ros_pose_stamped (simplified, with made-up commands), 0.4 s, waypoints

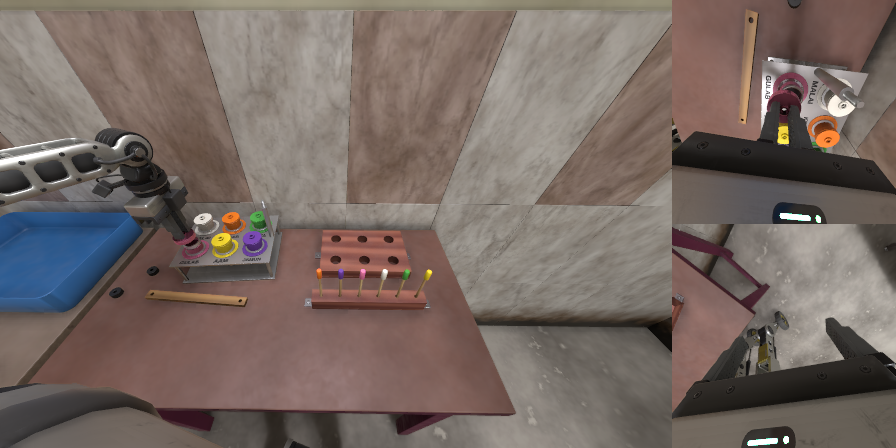R 270 -400 1053, 0 0 -100, -34 -94 0, 110. L 385 491 961, 0 -1 -100, 97 23 0, 13. Base. Camera 120 23 1342, 70 21 -68, 28 -96 0
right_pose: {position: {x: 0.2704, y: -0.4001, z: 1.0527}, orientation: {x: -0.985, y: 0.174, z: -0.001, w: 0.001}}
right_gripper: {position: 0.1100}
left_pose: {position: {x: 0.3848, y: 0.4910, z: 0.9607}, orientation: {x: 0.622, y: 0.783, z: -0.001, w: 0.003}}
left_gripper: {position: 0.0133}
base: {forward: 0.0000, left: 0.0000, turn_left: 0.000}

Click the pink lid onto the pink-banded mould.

right_pose: {position: {x: 0.2704, y: -0.4002, z: 1.0527}, orientation: {x: -0.985, y: 0.174, z: -0.001, w: 0.001}}
left_pose: {position: {x: 0.3911, y: 0.5228, z: 0.9606}, orientation: {x: 0.622, y: 0.783, z: 0.001, w: 0.002}}
left_gripper: {position: 0.0067}
